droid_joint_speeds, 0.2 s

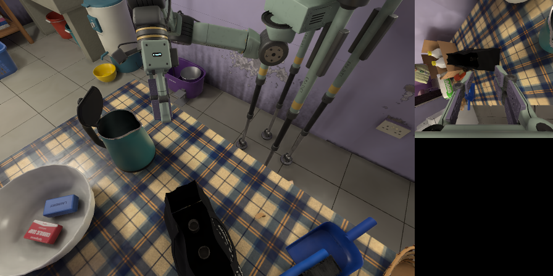R joints 31 96 -52 93 -77 88 73, 734 235 328, 19 61 -77, -2 -78 -62, 44. Torso joints 596. Camera 777 558 675, -24 -51 -82, -90 43 0

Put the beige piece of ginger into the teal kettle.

[-0.35, 0.27, -0.29, 0.10, -0.02, 0.04, 0.62, 0.64, -0.002]
